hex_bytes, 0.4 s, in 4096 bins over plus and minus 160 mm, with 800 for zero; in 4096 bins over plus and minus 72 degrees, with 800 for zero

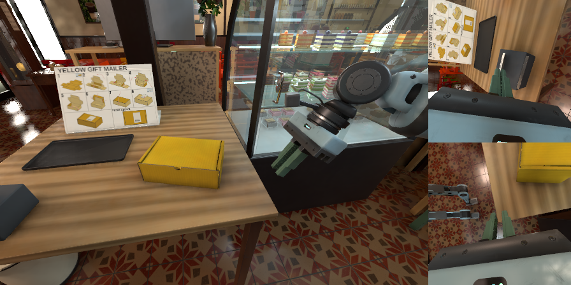R 152 261 282, -50 86 -8, -16 0 99, 12. L -544 236 176, 17 63 76, 8 76 -65, 0. Base. Camera 402, 0 56 83, 100 0 0

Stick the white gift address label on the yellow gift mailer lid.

800800800800800800E39BF560B9417F183682DFFF800800800
